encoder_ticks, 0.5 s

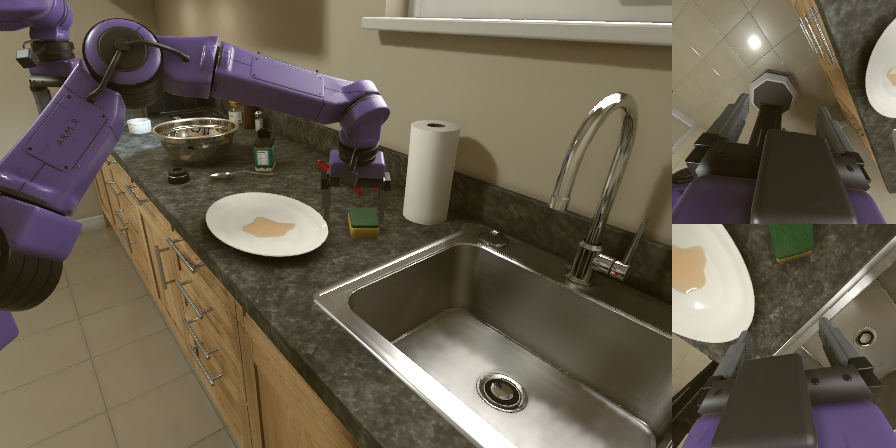R joints 138 12 -63 79 72 -85 -56, 442 -623 1026, 23 4 -97, 13 -99 -1, 94. L joints 147 -9 44 59 20 -112 79, 494 -35 1158, 0 0 -100, 0 -100 0, 94. Torso joints 685. Camera -273 -684 1364, 88 12 -45, 14 -99 2
3624,2181,1327,2945,2864,1078,1409,94,3726,1950,2554,2714,2274,775,2941,94,685

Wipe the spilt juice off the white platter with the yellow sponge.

3460,2314,1452,2619,2912,1082,1515,94,3726,1950,2554,2712,2276,771,2943,94,684
